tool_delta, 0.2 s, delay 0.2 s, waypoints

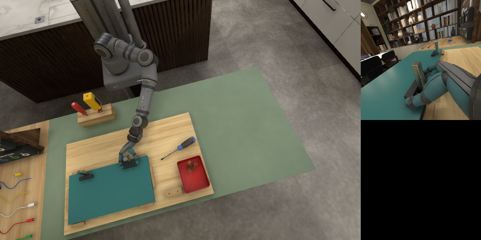R -323 870 175, 21 51 -83, -96 -3 -27, 42, tips 14 1 104, 13 75 106, 5 37 60. Base. Camera 1774, -7 90 42, 100 8 0

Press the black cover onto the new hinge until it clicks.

R503502498500500500485t500524499i501482499m500500496 B500500500
